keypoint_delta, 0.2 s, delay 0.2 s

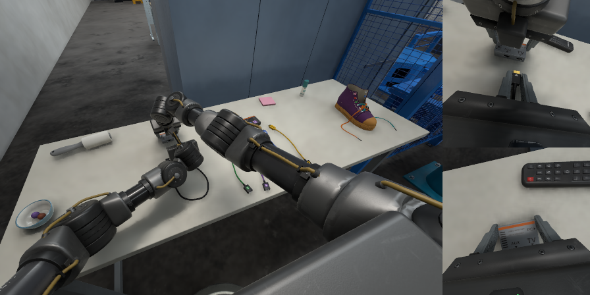R -244 549 622, -20 89 42, 90 -1 44, 75. L -180 550 540, -37 54 76, 90 0 44, 18. Camera 569, 0 72 69, 100 0 0

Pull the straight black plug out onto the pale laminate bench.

R500501500508501505490501496 L501502500482501492515501508
